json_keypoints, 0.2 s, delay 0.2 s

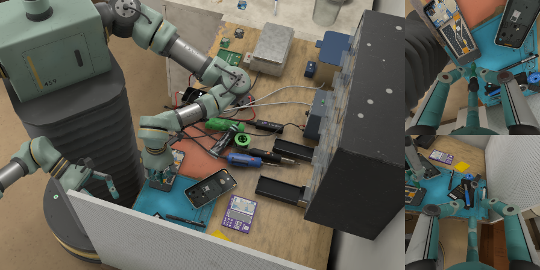R 411 -30 141, 71 50 -50, 49 -86 -15, 36, tips 0 -26 146, 23 13 147, -22 12 146. L 372 146 98, 0 0 -100, 70 71 0, 6, tips 0 14 146, 9 -4 147, -8 -3 146. Base. Camera 1015 -79 1259, -50 29 -82, 48 87 1
{"right": {"points": [326.0, -89.4, 201.6, 397.3, -6.1, 145.4, 424.7, -53.7, 137.1], "thumb": [0.0, -25.9, 146.5], "index": [22.8, 13.1, 146.8], "middle": [-21.7, 12.5, 146.2]}, "left": {"points": [371.9, 146.0, 218.5, 380.9, 155.1, 98.4, 362.5, 136.5, 98.5], "thumb": [0.0, 14.4, 146.3], "index": [9.4, -4.2, 146.5], "middle": [-8.1, -2.9, 145.7]}, "base": [0.0, 0.0, 0.000]}

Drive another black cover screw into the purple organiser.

{"right": {"points": [326.3, -89.4, 201.4, 397.5, -6.0, 145.2, 425.1, -53.7, 136.9], "thumb": [0.0, -25.4, 146.1], "index": [22.3, 13.2, 146.2], "middle": [-21.9, 12.5, 146.2]}, "left": {"points": [372.2, 149.7, 218.3, 398.9, 142.0, 98.4, 346.1, 156.9, 98.2], "thumb": [0.0, -19.6, 122.3], "index": [-21.4, 18.7, 116.6], "middle": [20.7, 19.1, 117.8]}, "base": [-0.1, 0.1, 0.000]}
